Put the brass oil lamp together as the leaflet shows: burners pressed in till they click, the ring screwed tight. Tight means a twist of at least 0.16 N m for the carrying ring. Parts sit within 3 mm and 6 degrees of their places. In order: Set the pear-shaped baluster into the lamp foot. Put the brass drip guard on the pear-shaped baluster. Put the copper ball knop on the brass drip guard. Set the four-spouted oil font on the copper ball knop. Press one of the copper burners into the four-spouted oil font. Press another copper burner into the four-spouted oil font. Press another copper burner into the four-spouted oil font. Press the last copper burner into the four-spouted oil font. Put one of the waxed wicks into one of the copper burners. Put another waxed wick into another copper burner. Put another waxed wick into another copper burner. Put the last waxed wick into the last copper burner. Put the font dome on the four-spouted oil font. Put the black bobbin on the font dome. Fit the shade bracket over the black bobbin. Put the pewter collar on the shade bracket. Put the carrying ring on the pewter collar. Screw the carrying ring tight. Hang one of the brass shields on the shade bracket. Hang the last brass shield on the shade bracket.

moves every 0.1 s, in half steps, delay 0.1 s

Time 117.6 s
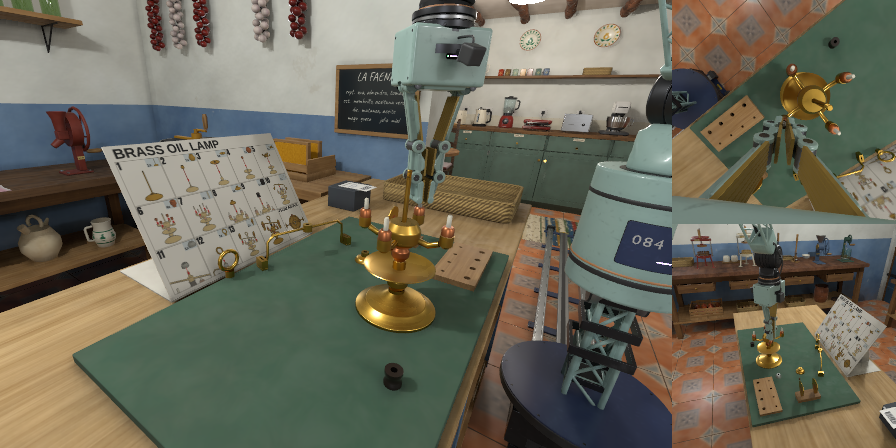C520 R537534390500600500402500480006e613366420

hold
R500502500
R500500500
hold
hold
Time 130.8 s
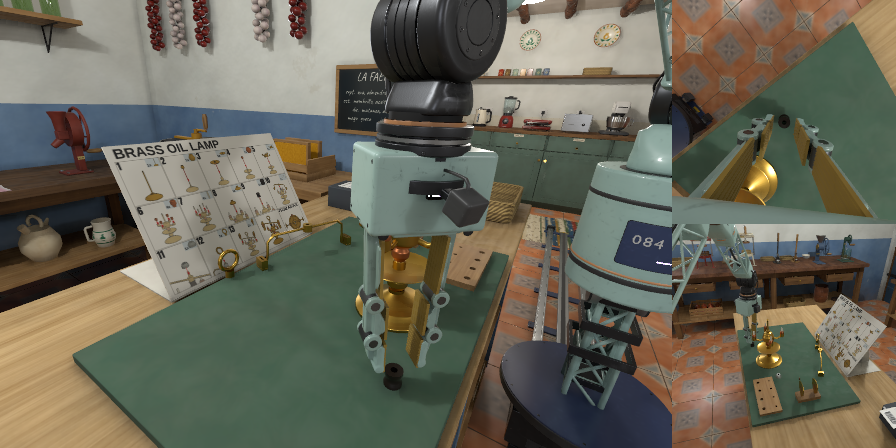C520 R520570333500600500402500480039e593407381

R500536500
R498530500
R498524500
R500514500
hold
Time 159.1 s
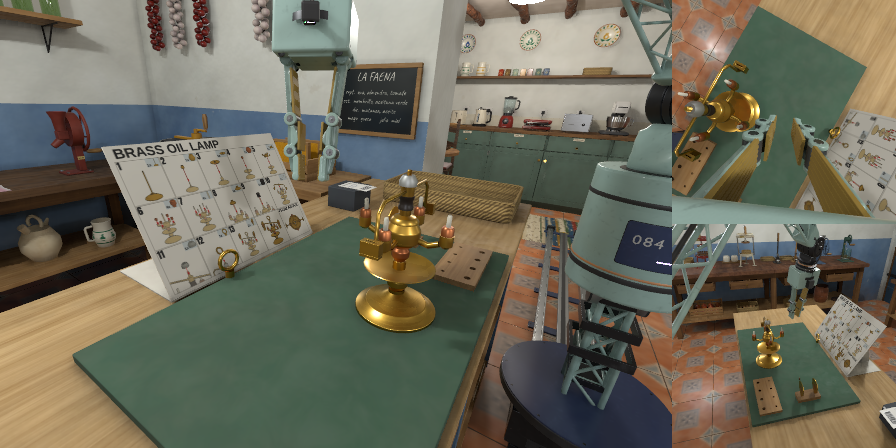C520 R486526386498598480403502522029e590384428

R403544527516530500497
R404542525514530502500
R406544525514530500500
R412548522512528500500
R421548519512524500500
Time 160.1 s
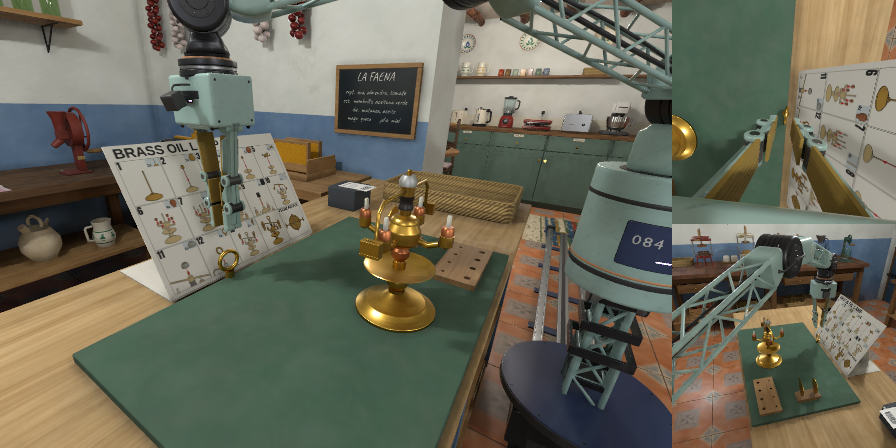C520 R448552397502600500420502560026e559442423

R500532500
R500514498
hold
hold
hold
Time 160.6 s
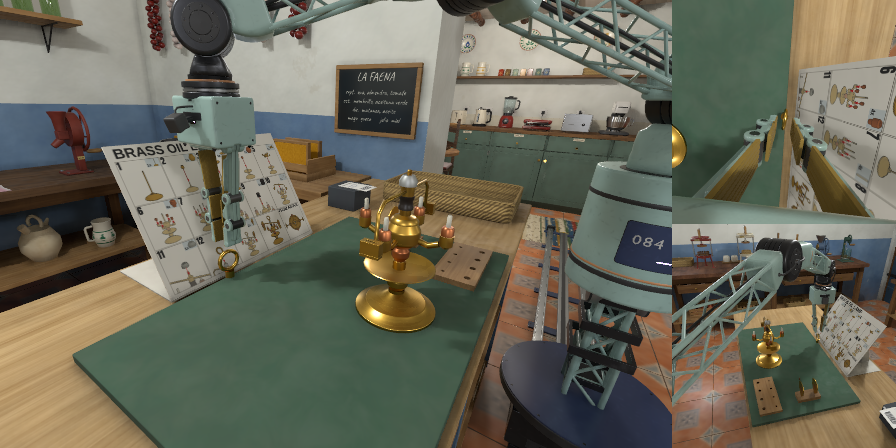C520 R447559397501600500420500561026e558445423

hold
hold
hold
R500502500
hold
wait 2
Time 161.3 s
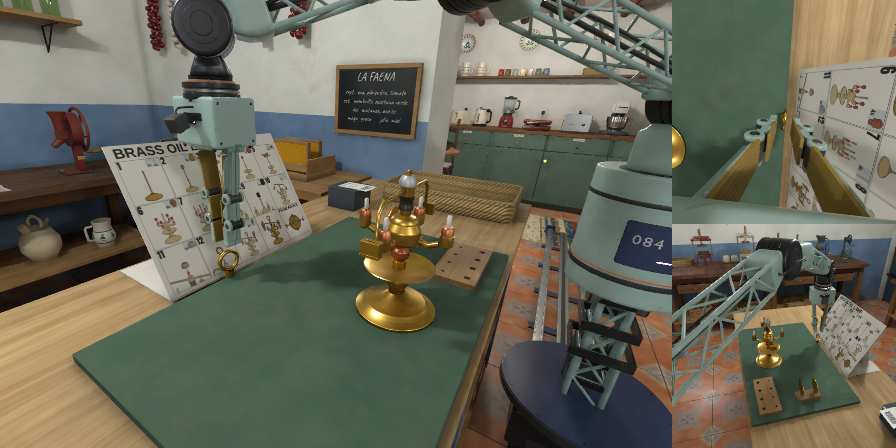C520 R447560397500600500420500561026e558444423

R500512502
R500524502500502500500
R500534502
R498536502500502502500
R498538500
R500538500
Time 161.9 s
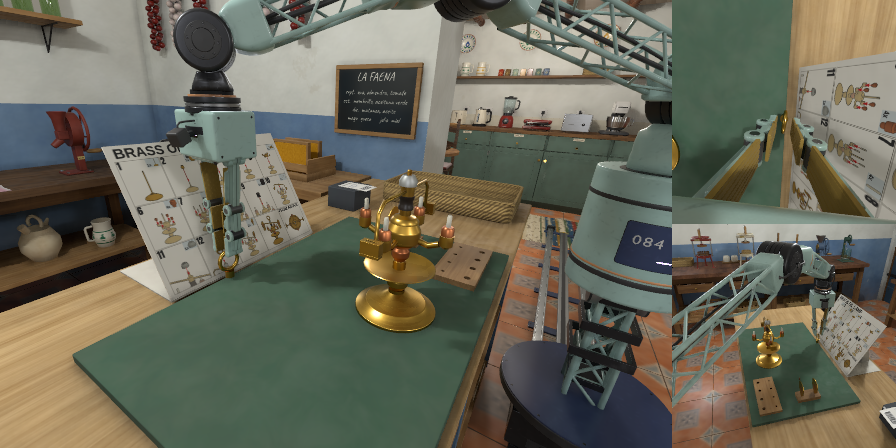C520 R447566397500600500421500562026e557448423

R500534500
R500526500
R500514500
hold
hold
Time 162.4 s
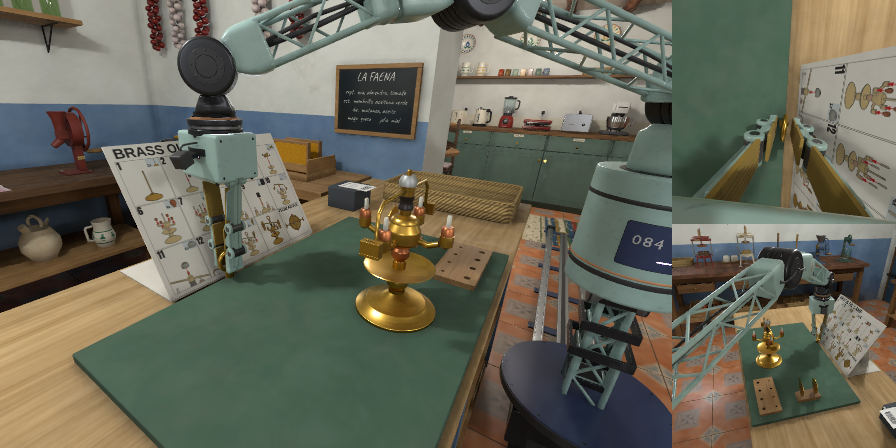C520 R447574397500600500421500562026e556451422

R500500500500500500474
hold
R500500500
hold
hold
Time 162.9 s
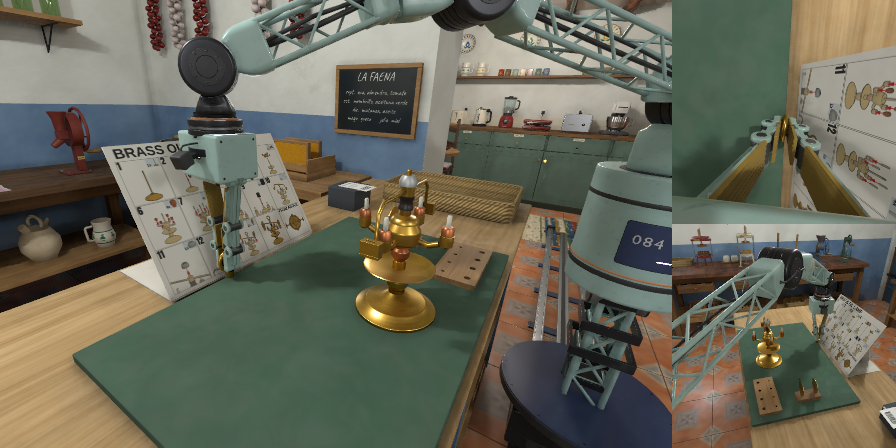C520 R447574397500600500421500562007e556451422

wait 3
R500486500
R504470499
R523446493
R544434488500498500500
R567426481
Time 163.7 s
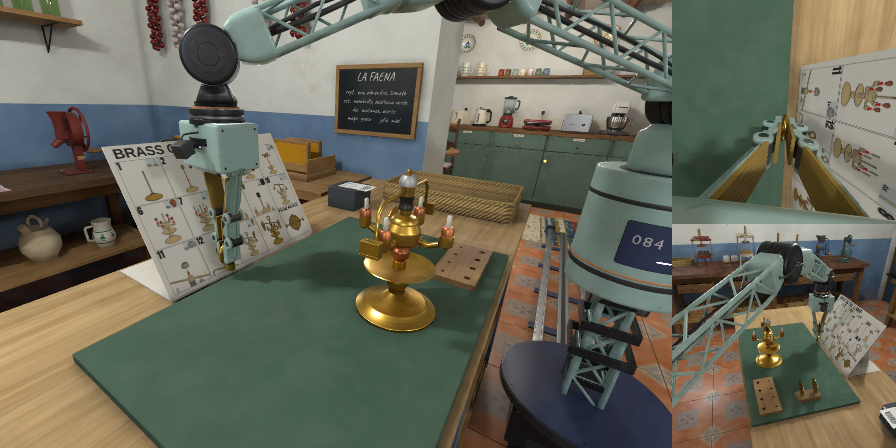C520 R449568397500600500421500562007e558445422

R580428477500496498500
R588430474
R588430476501496494500
R588432476
R586434474501496492500
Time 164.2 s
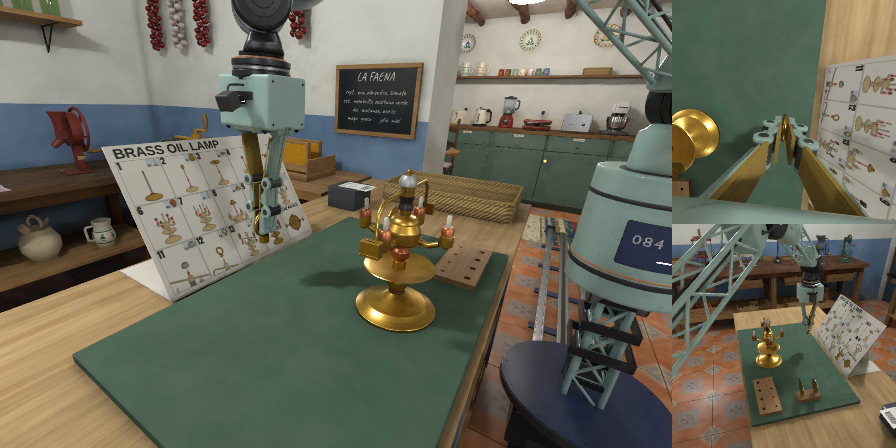C520 R467551392497600500420498560007e573411420

R586432474
R586432475501496494500
R588432476
R586432475501498494500
R586432474501496494500
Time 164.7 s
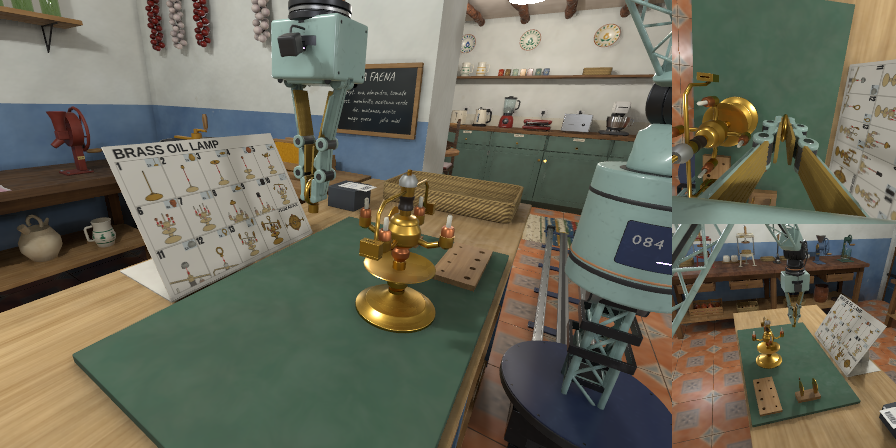C520 R492532385497600499418498557007e591387418

R586434474
R586434475501496494500
R584432475
R582436475501498494500
R574446478501498494500
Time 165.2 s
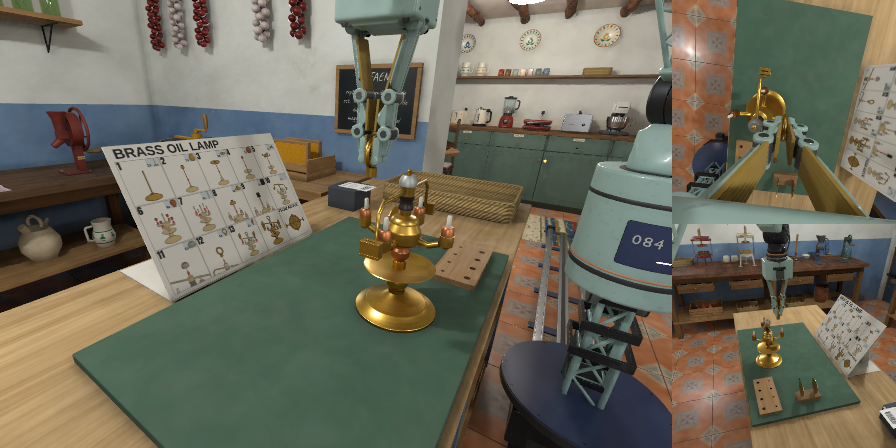C520 R515514378498600499416498554007e611368417

R551476483
R525506491501498494500
R506520497
R500516498
hold
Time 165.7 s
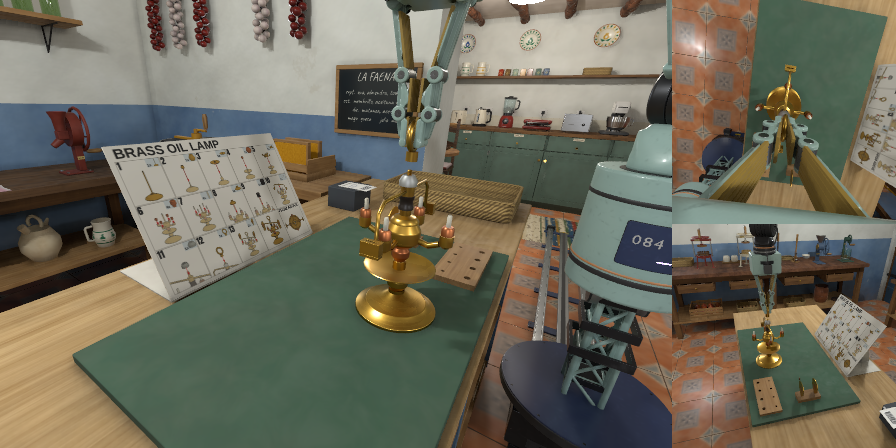C520 R527510375500600500415500553007e619363416

hold
hold
R500504500
R500508500
R498510500
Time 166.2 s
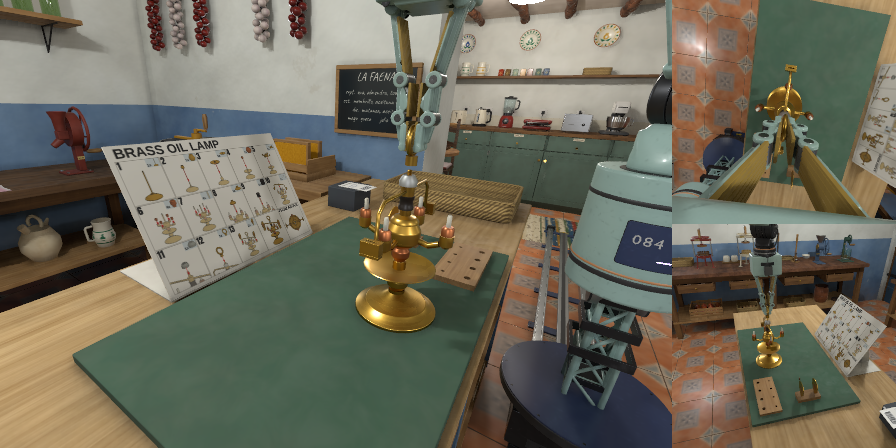C520 R527511375500600500415500553007e618363416

R500508500
R500508500
R500508500
hold
hold
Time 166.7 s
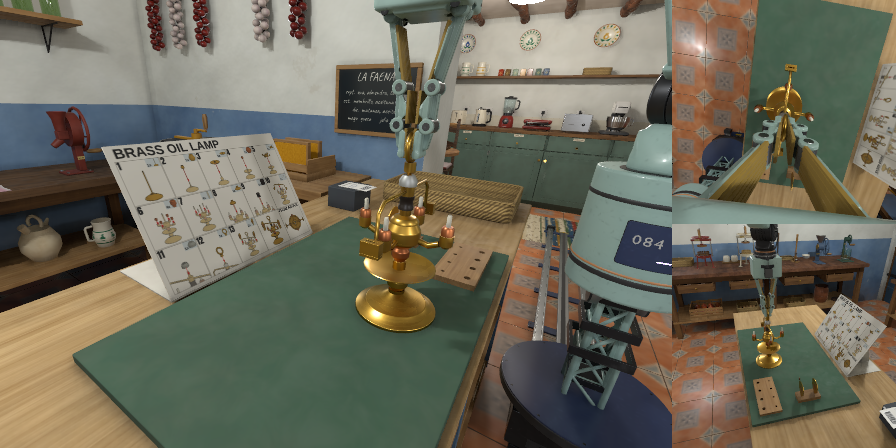C520 R527513375500600500415500553007e617364416

R500500500500534500500
R500502500500568500500
R500502500500582500500
R500502500500582500500
R500502500500582500500
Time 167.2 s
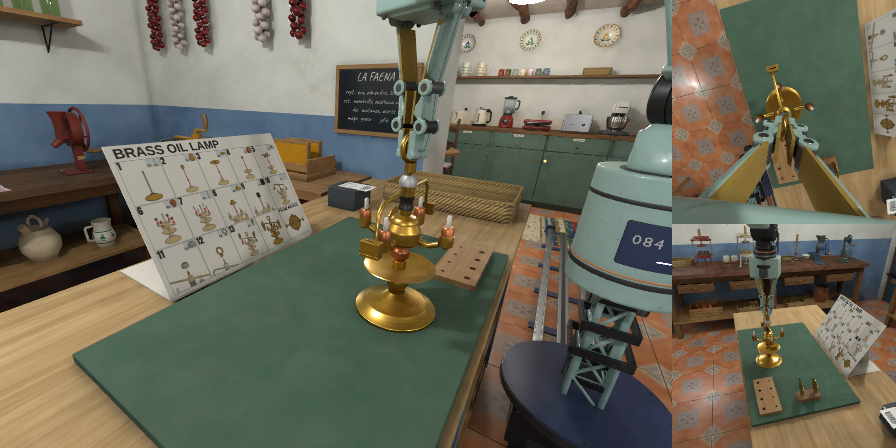C520 R527513375500600500449500586007e617364416

R498502500500582500500
R498502500500582500500
R498502502500584500500
R500502502500582500500
R500502502500582500500
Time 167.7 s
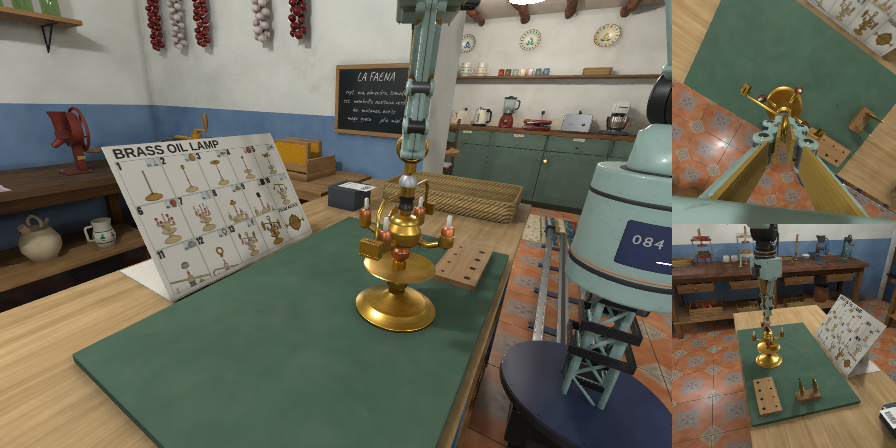C520 R527513375500600500523500597007e617364416

R500502500500582500500
R500502502500582500500
R500502502500582500500
R500502502500582500500
R500502502500582500500
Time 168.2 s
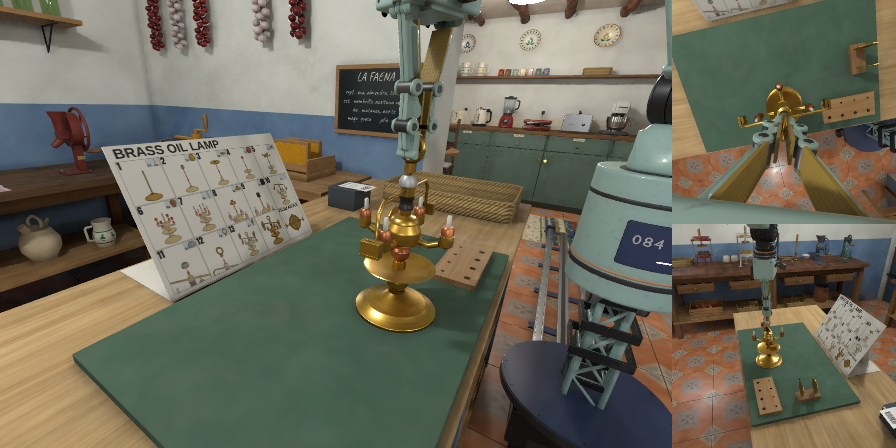C520 R527513375500600500584500555007e617364416

R500502502500582500500
R500502502500582500500
R500502502500582500500
R500502502500582500500
R500502502500582500500
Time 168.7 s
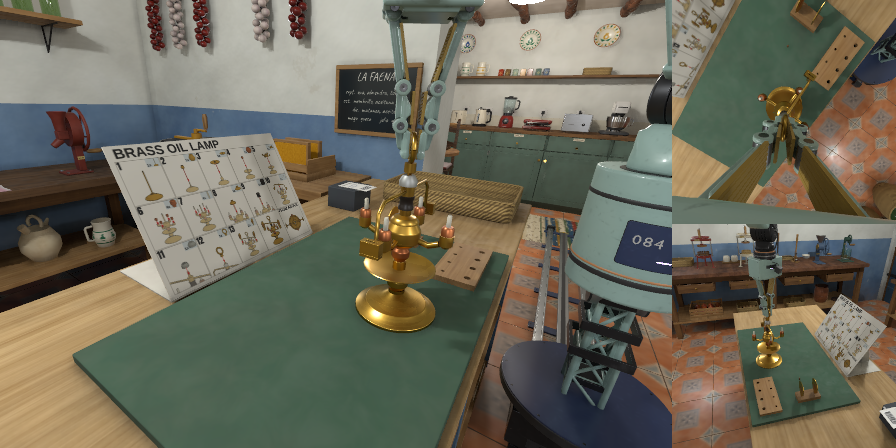C520 R527513375500600500598500481007e617364416

R500502502500582500500
R500502502500582500500
R500502502500564500500
R500502502500532500500
hold
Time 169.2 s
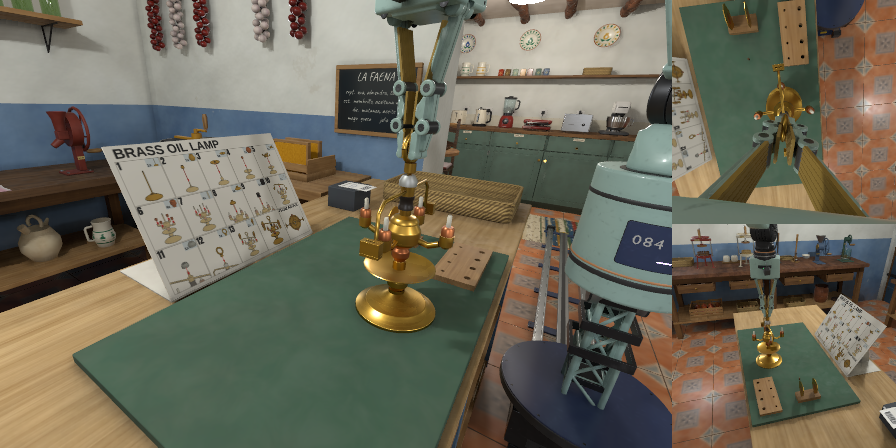C520 R527513375500600500566500425007e617364416

hold
R500500500500500500500
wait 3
R500500500500500500540
R500500500500500500540
R500500500500500500540
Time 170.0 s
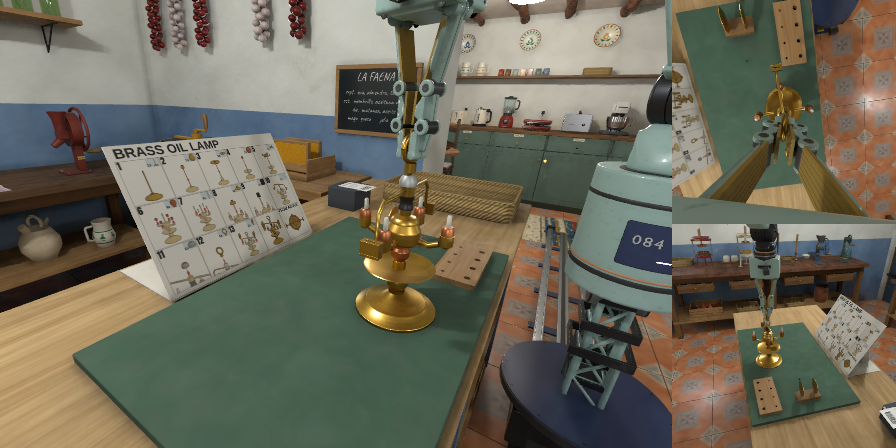C520 R527513375500600500564500423010e617364416

R500500500500500500540
hold
hold
R500500500500496500500
R500500500500474500500
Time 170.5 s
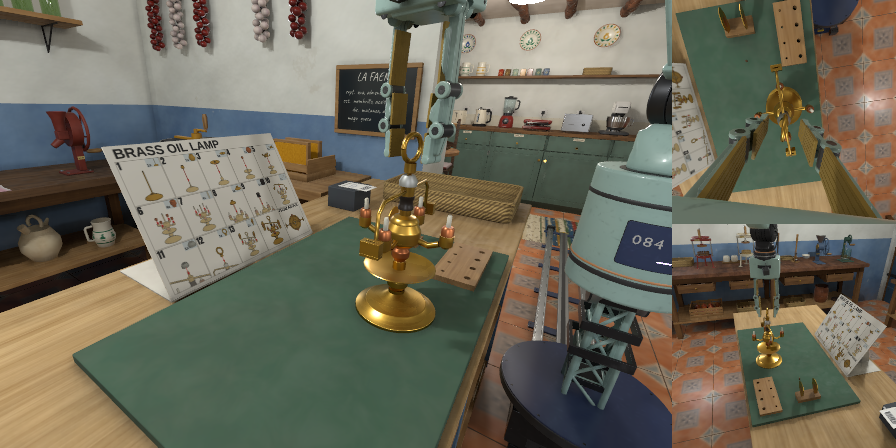C520 R527513375500600500564500423056e617364416

R500500500500446500500
R500502502500430500500
R500502502500424500500
R500500500500420500500
R500500498500418500500
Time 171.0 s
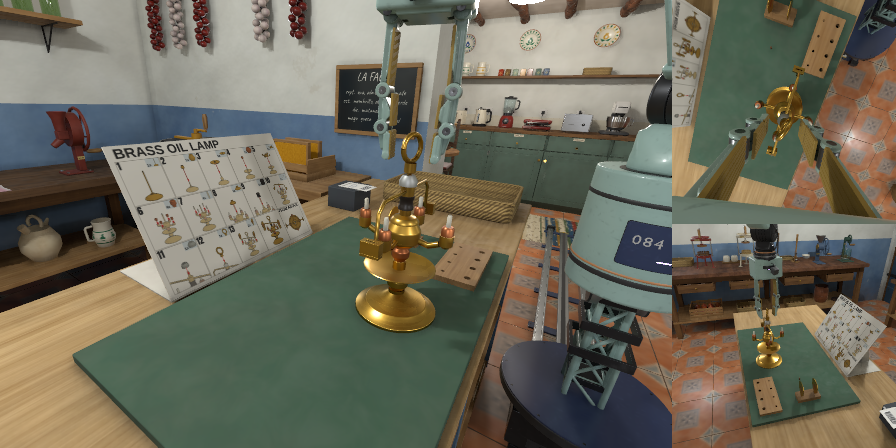C520 R527513375500600500595500469056e617364416

R500500500500420500500
R500500500500420500500
R500500500500420500500
R500500500500418500500
R500500500500418500500
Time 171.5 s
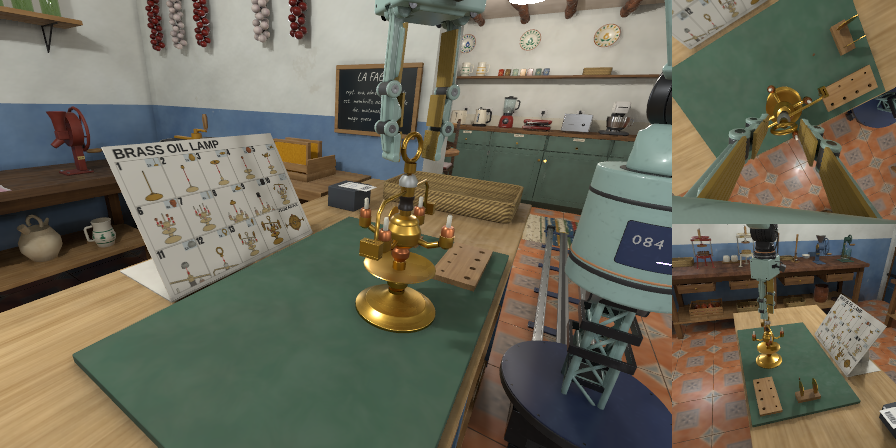C520 R527513375500600500591500542056e617364416

R500500500500420500500
R500500500500420500500
R500500500500420500500
R500500500500420500500
R500500500500420500500
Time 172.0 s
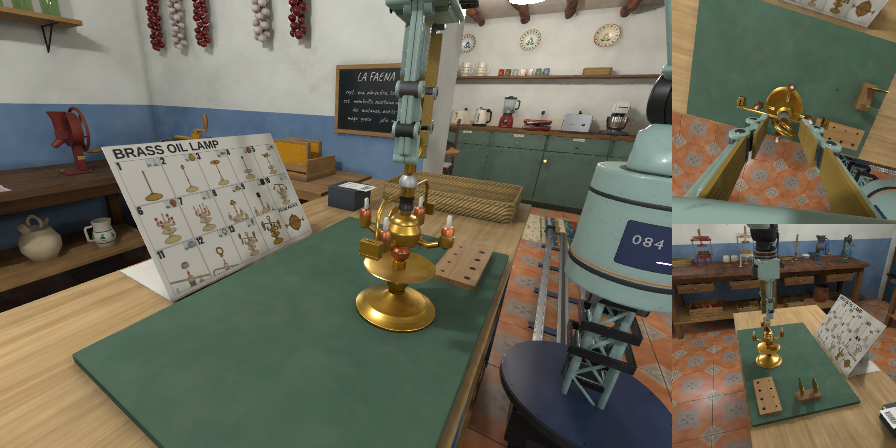C520 R527513375500600500537500593056e617364416

R500500500500418500500
R500500500500418500500
R500500500500420500500
R500502500500420500500
R500500500500420500500
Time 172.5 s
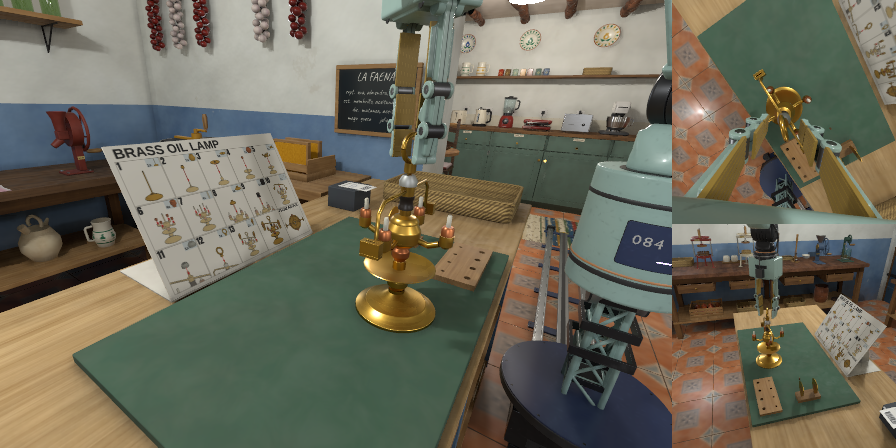C520 R527513375500600500463500593056e617364416

R500500500500418500500
R500500500500418500500
R500500500500420500500
R500500500500420500500
R500500500500420500500
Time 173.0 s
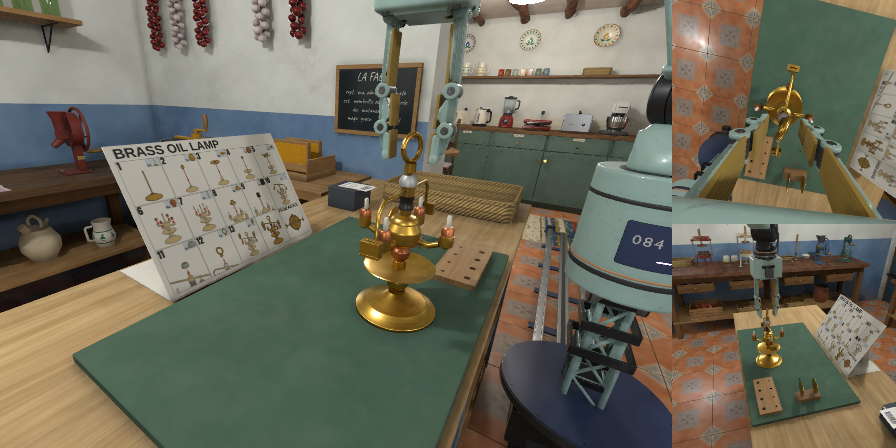C520 R527513375501600500409501542056e617364416

R500500500500420502500
R500500500500420502500
R502500500500420500500
R500500500500420500500
R500500500500418500500
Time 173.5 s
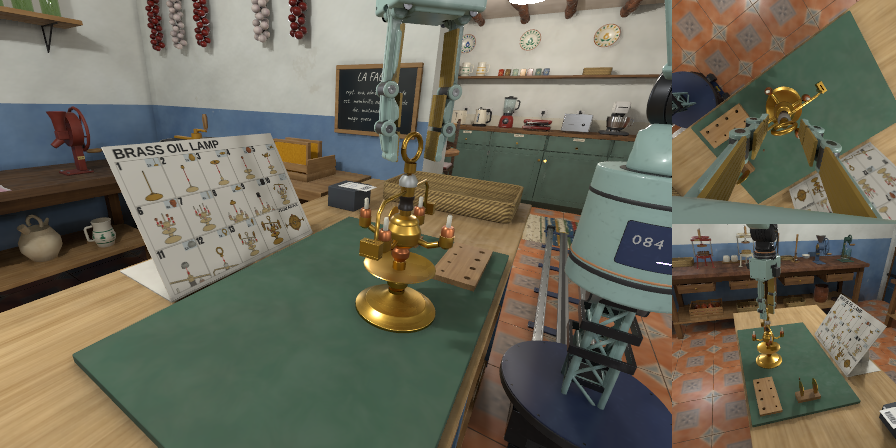C520 R527513375500600500405500468056e617364416

R500500500500418500500
R500500500500420500500
R500500500500420500500
R500500500500420500500
R500500500500420500500
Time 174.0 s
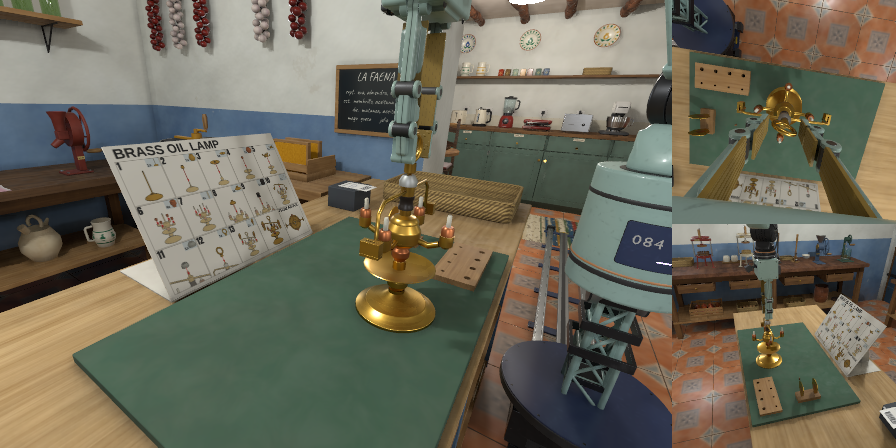C520 R527513375500600500453500412056e617364416

R500500500500418500500
R500500500500420500500
R500500500500444500500
R500500500500476500500
hold
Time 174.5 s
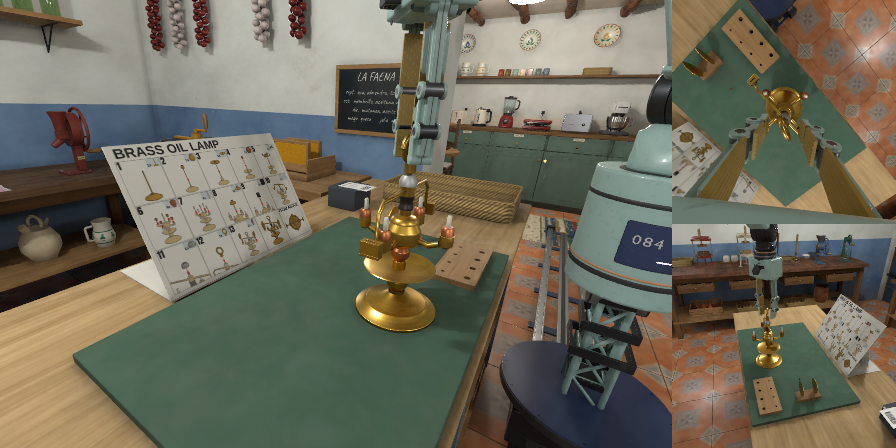C520 R527513375500600500514500401056e617364416

R500500500500500500460
R500500500500500500460
R500500500500502500460
R500500500500502500460
R500500500500500500469
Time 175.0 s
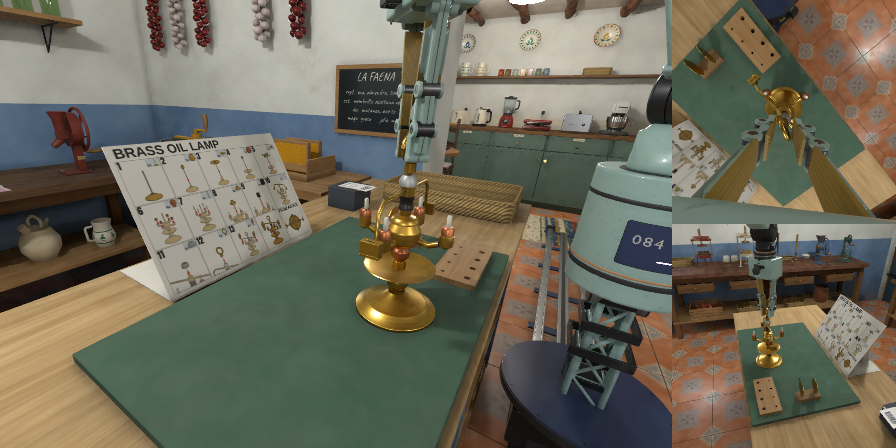C520 R527513375500600500514500401024e617364416

hold
hold
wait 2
R500500500500524500500
R500500500500556500500
R500500500500576500500
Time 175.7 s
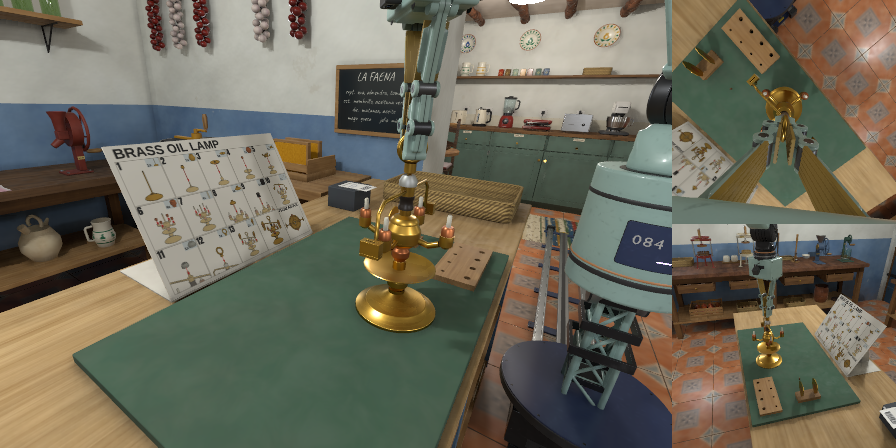C520 R527513375500600500508500400007e617364416

R500500502500582500500
R500500502500582500500
R500500500500582500500
R500500500500580500500
R500500500500580500500
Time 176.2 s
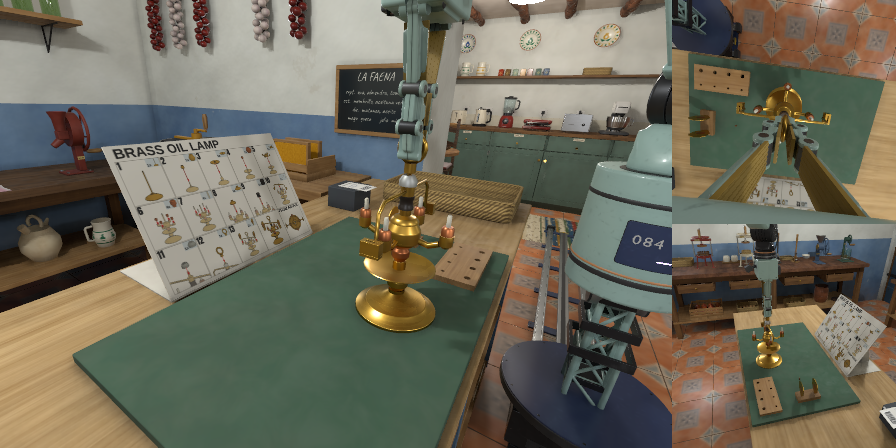C520 R527513375500600500445500417007e617364416

R500500502500582500500
R500500502500582500500
R500500502500582500500
R500500500500580500500
R500500500500580500500
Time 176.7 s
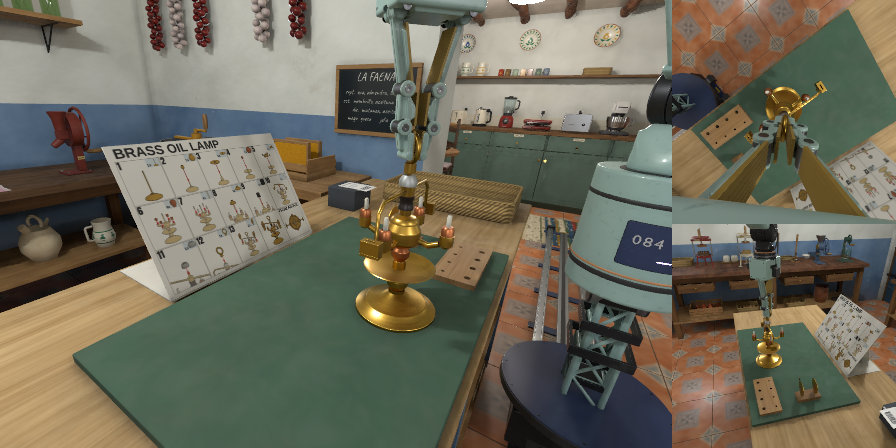C520 R527513375500600500401500485007e617364416

R500500500500580500500
R500500502500582500500
R500500502500582500500
R500500502500582500500
R500500500500580500500
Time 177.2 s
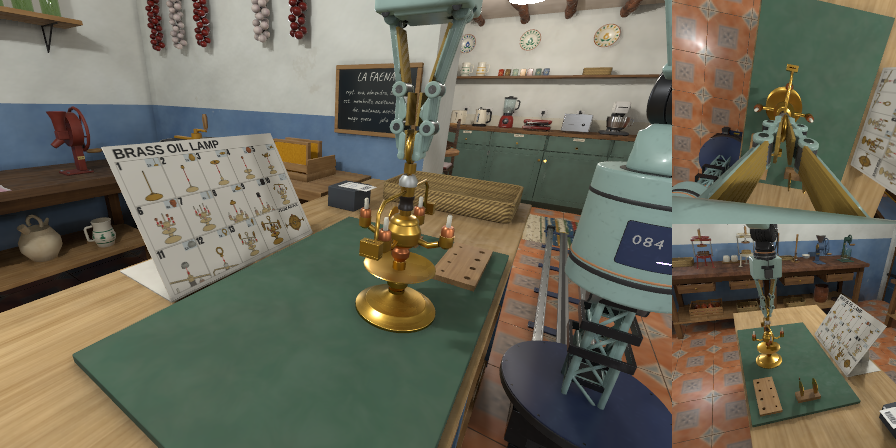C520 R527513375500600500418500557007e617364416

R500500500500580500500
R500500500500580500500
R500500502500582500500
R500500502500582500500
R500500502500580500500
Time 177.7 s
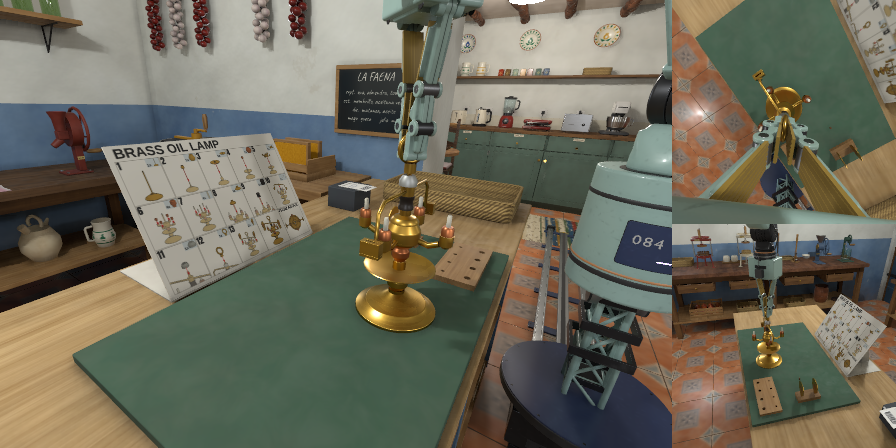C520 R527514375500600500479500598007e617364416

R500500500500580500500
R500500500500582500500
R500500500500582500500
R500500502500580500500
R500500500500580500500
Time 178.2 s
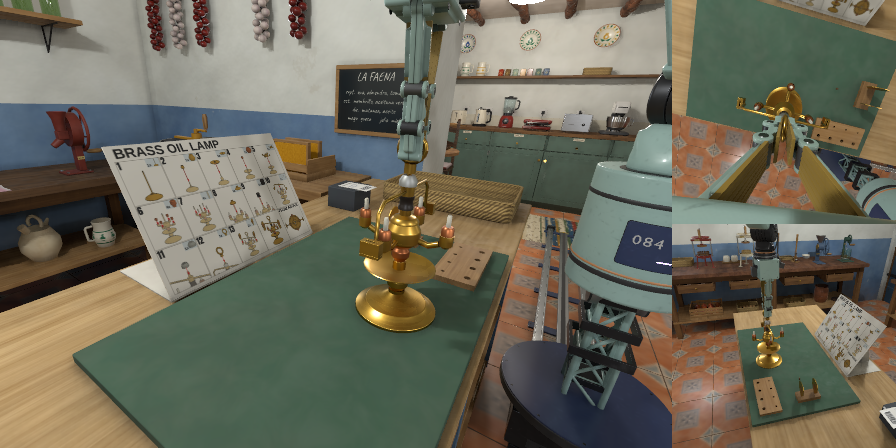C520 R527514375500600500552500585007e617364416

R500500500500582500500
R500500500500582500500
R500500500500582500500
R500500500500580500500
R500500500500580500500
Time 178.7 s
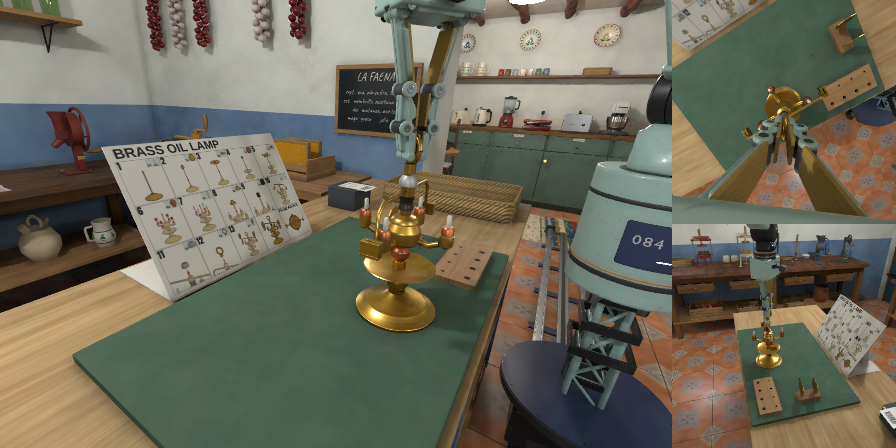C520 R527514375500600500596500526007e617364416

R500500500500580500500
R500500500500582500500
R500500500500582500500
R500500500500580500500
R500500500500576500500
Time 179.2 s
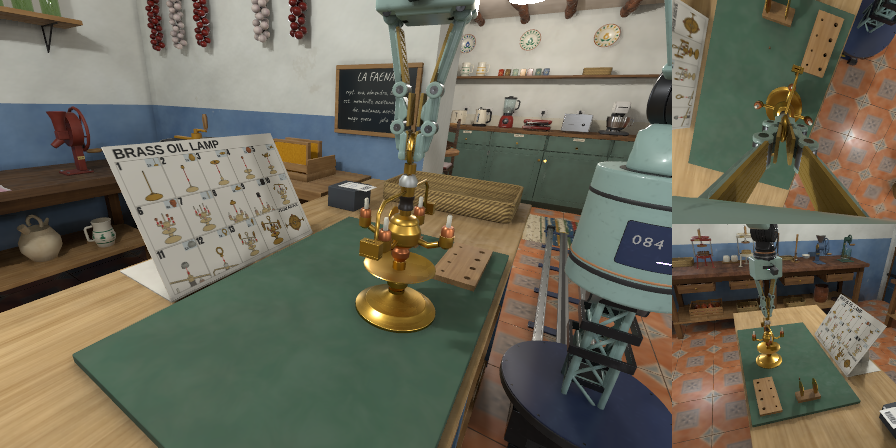C520 R527514375500600500588500453007e617364416

R500500500500550500500
R500500500500520500500
hold
hold
R500500500500500500540
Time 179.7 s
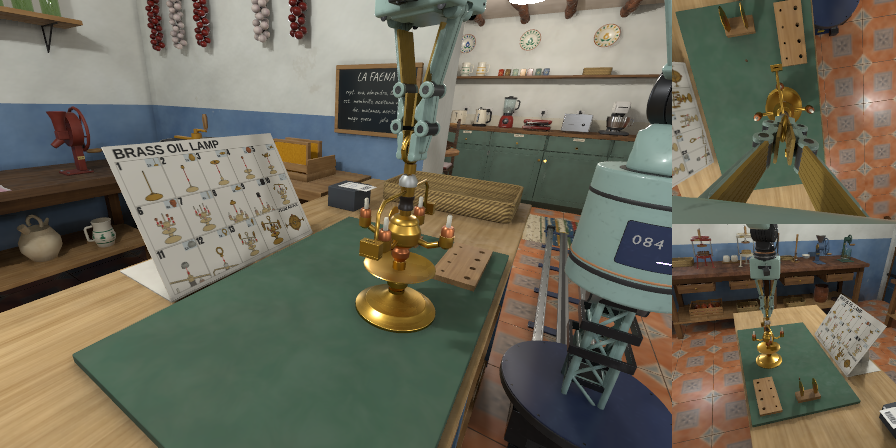C520 R527514375500600500565500424007e617364416

R500500500500500500540
R500500500500500500540
R500500500500500500540
R500500500500500500534
hold
hold
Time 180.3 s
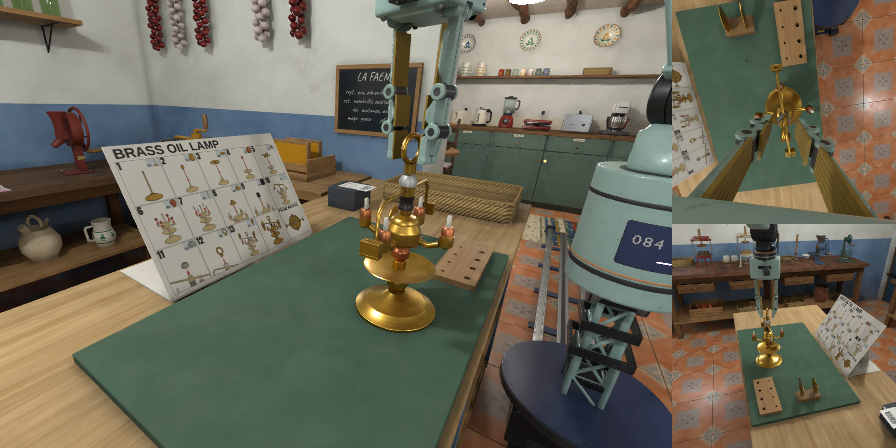C520 R527514375500600500565500424049e617364416

hold
R500500500500496500500
R500500500500470500500
R500500500500438500500
R500500500500422500500
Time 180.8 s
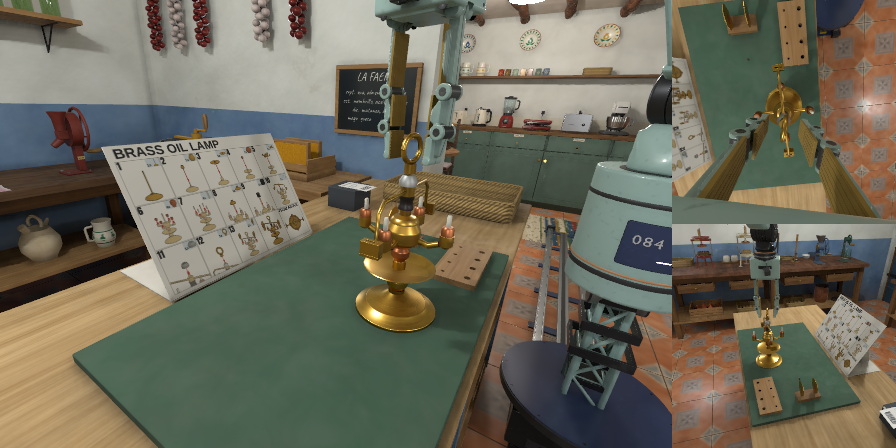C520 R527514375500600500571500430056e617364416

R500500500500418500500
R500500500500418500500
R500500500500420500500
R500500500500420500500
R500500500500418500500
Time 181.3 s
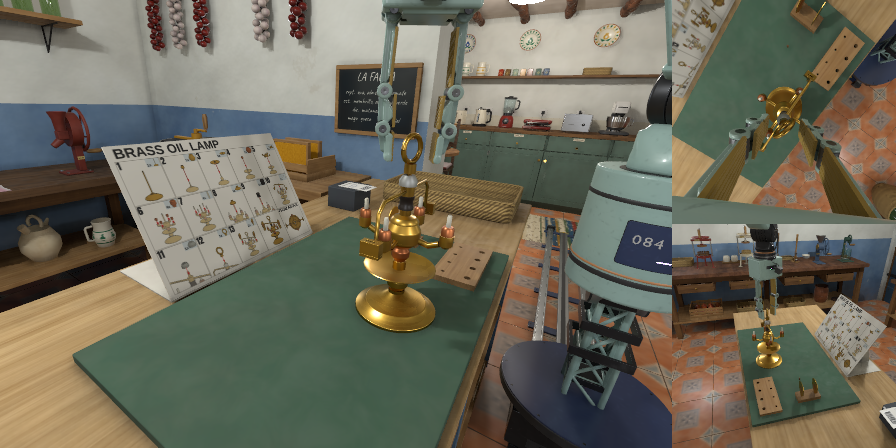C520 R527514375500600500600500497056e617364416

R500500500500418500500
R500500500500420500500
R500500500500420500500
R500500500500420500500
R500500500500420500500
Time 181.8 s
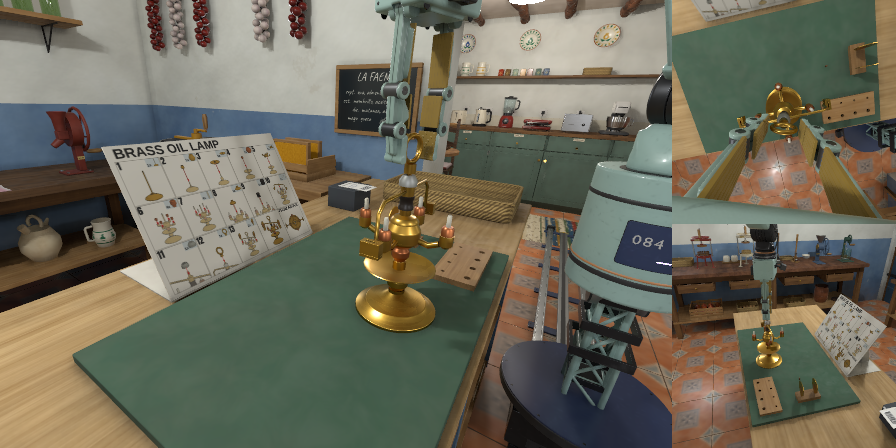C520 R527514375500600500575500566056e617364416

R500500500500418500500
R500500500500420500500
R500500500500420500500
R500500500500420500500
R500500500500418500500
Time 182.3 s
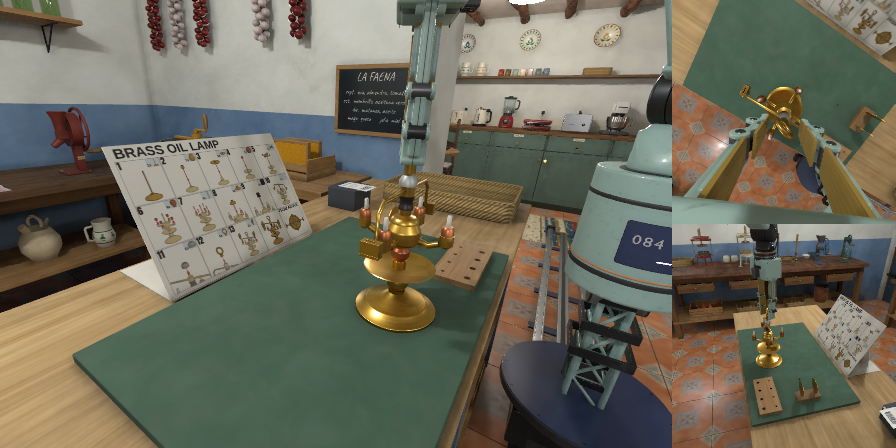C520 R527514375500600500509500600056e617364416

R500500500500418500500
R500500500500420500500
R500500500500420500500
R500500500500420500500
R500500500500420500500
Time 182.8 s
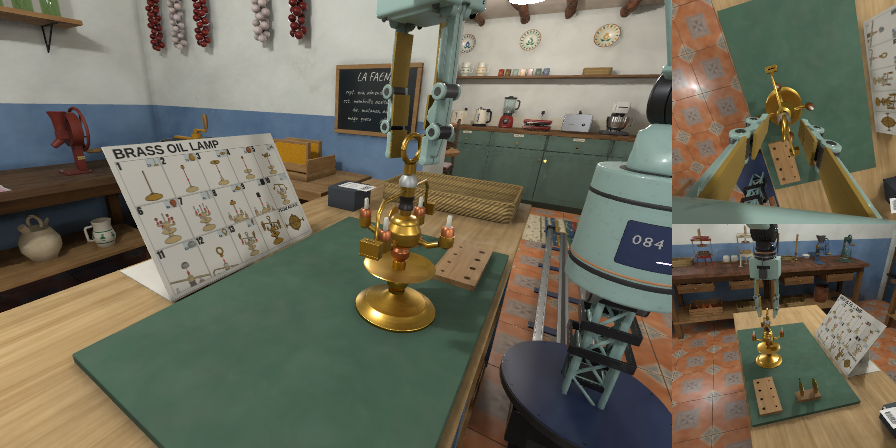C520 R527514375500600500438500578056e617364416

R500500500500418500500
R500500500500418500500
R500500500500420500500
R500500500500420500500
R500500500500420500500
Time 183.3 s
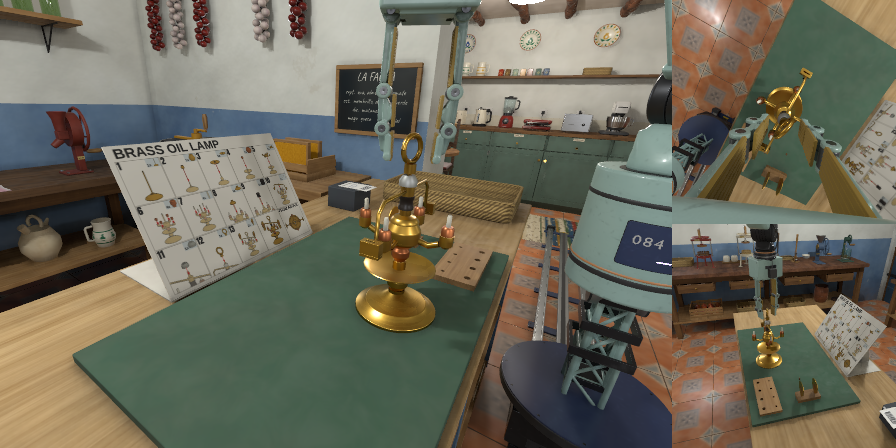C520 R527514375500600500401500514056e617364416

R500502500500420500500
R500502500500418500500
R500500500500418500500
R500498500500420500500
R500500500500420500500
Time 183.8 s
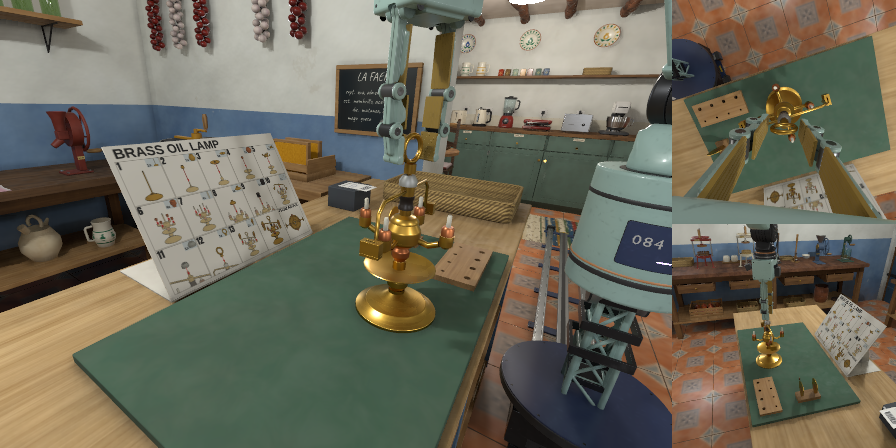C520 R527514375500600500418500442056e617364415

R500500500500420500500
R500500500500420500500
R500500500500420500500
R500500500500418500500
R500500500500426500500
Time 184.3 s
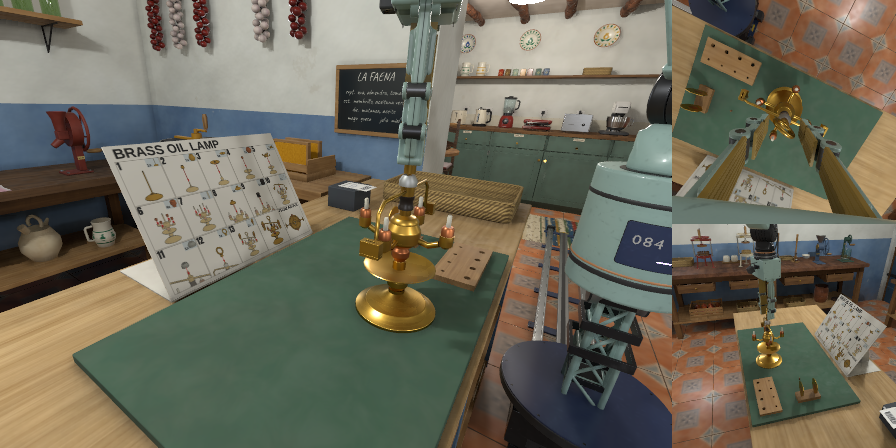C520 R527514375500600500480500402056e617364415

R500500500500456500500
hold
hold
R500500500498502500460
R500500500498500500460
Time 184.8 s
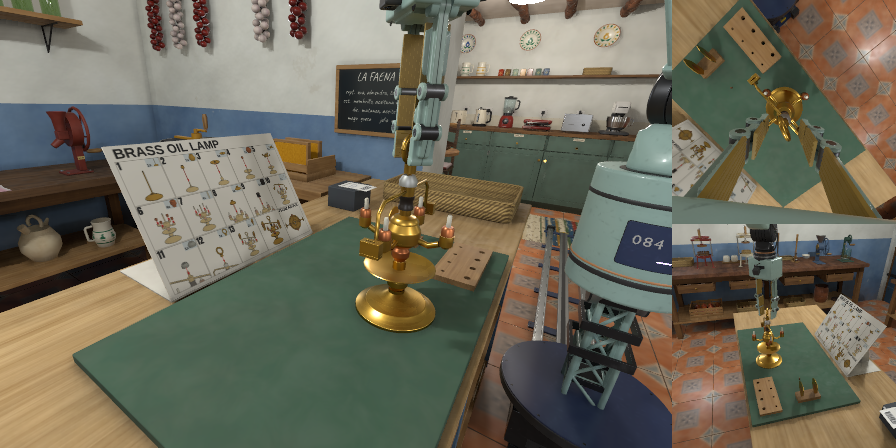C520 R527514375500600500515500401056e617364415

R500500502500500500460
hold
R500500500500502500460
R500500500500500500468
hold
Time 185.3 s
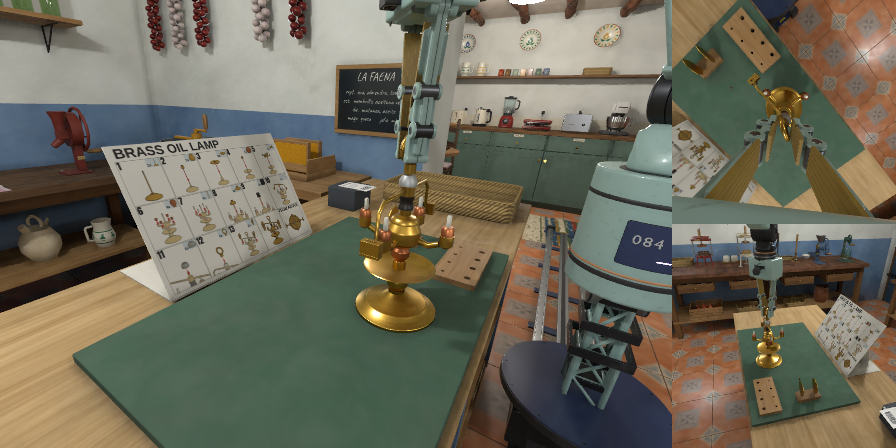C520 R527514375500600500514500401018e617364416

hold
R500500500500508500500
R500500500500538500500
R500500500500566500500
R500500500500580500500
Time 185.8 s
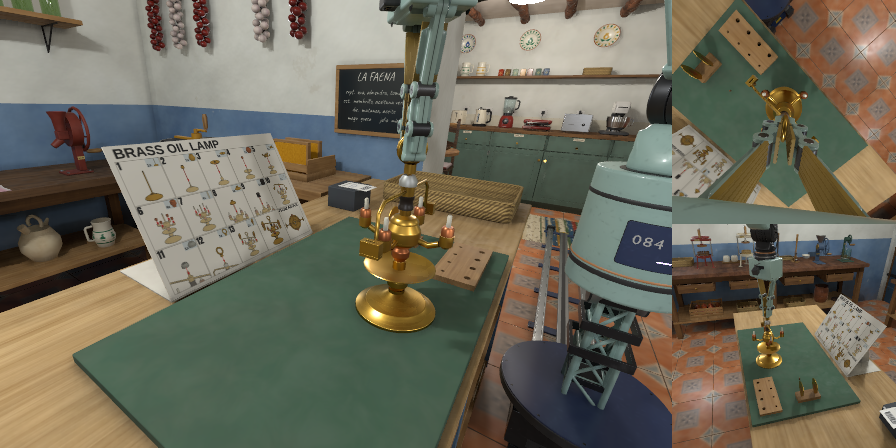C520 R527514375500600500503500400007e617364416

R500500500500582500500
R500500500500582500500
R500500500500580500500
R500500500500580500500
R500500500500582500500
